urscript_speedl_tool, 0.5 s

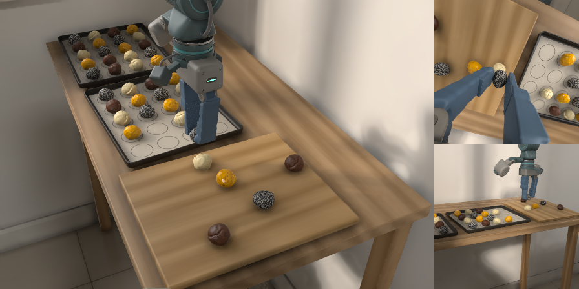R -38 468 683, -1 100 -1, -49 1 87, 26. Camera 555, 0 59 80, 100 0 0

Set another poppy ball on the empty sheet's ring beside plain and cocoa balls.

speedl(in_tool([-0.110, 0.191, 0.004, -0.01, 0.01, 0.00]), a=5)
rq_move(190)
